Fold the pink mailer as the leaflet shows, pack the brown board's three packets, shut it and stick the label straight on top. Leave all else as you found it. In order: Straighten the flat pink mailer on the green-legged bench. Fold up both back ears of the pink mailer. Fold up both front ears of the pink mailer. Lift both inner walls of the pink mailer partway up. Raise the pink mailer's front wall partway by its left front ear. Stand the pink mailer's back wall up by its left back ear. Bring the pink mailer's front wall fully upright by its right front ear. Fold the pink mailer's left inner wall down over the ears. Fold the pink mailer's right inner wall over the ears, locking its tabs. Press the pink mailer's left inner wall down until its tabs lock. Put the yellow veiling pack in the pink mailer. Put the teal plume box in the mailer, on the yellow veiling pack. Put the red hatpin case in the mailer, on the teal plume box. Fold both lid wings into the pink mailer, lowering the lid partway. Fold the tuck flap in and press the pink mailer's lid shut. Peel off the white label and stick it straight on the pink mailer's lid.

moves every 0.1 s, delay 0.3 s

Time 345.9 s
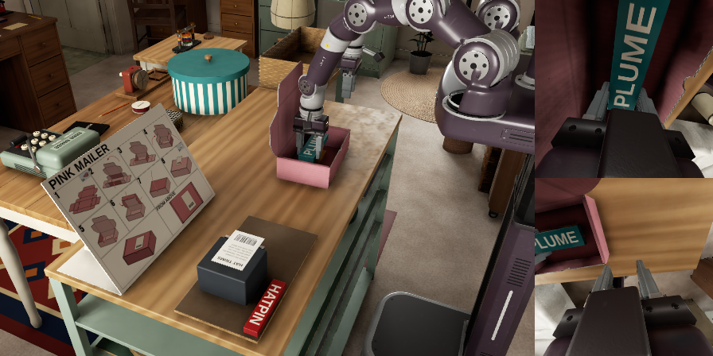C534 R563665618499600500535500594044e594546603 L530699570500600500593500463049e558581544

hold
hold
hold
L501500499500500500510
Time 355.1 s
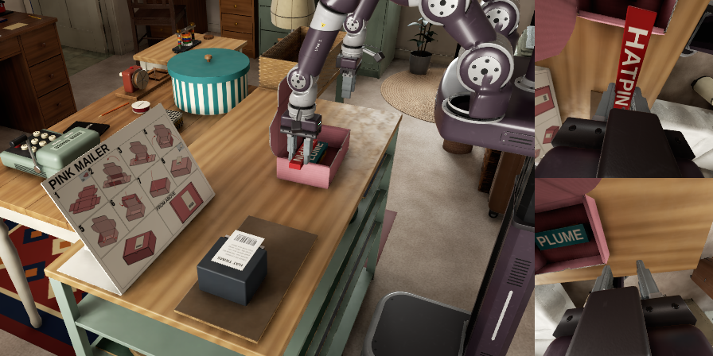C534 R564665617499600501535500594044e595546603 L521673533500600498593500463031e552554523

L515518562
L512513546
L508508529
L504503514
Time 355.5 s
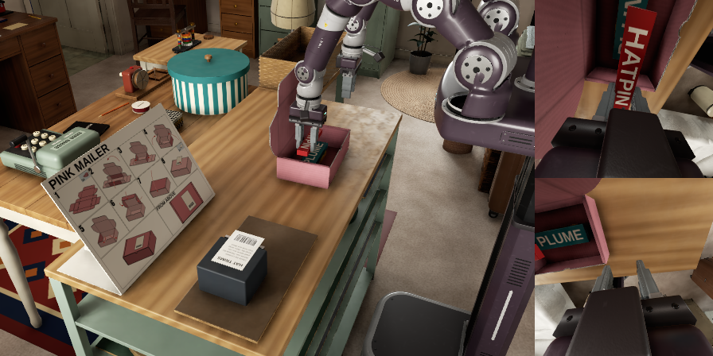C534 R564665618499600501535500594044e595546603 L528681560500600499593500463031e557564540

L502501505
hold
hold
hold
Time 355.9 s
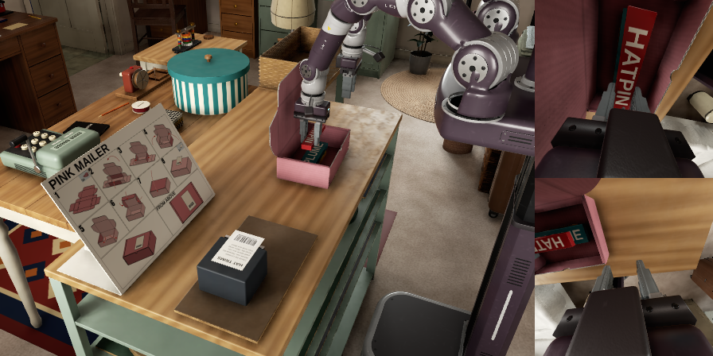C534 R564665618499600500535500594044e595546603 L530684572500600500593500464031e559568545

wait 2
L500499498
hold
L500499498
hold
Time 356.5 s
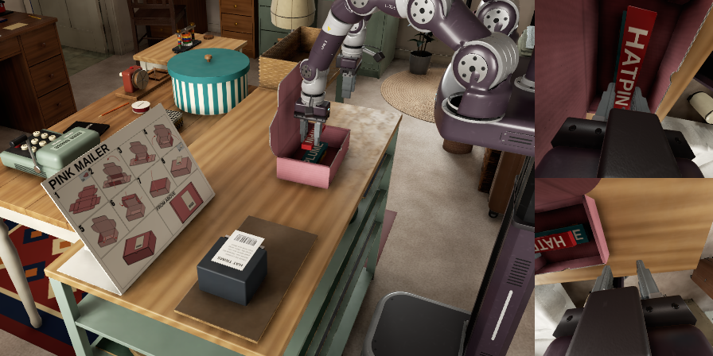C534 R564665618499600500535500594044e595546603 L530684572500600500593500463031e559568545

hold
L501510499
L502522499
L502528499500501500500
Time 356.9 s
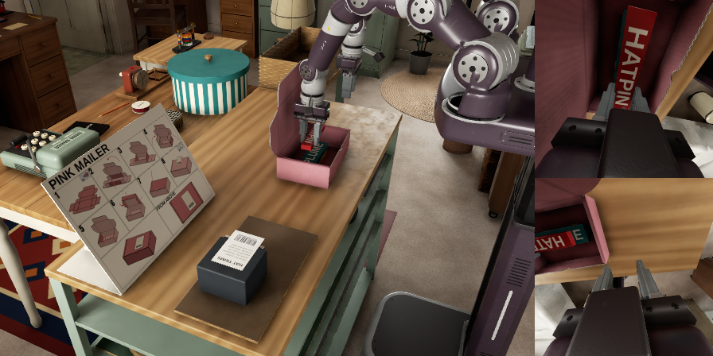C534 R564665618499600500535500594044e595546603 L530684571500600500593500463031e558568544

L501526500
L501520499
L501513499
L501506499
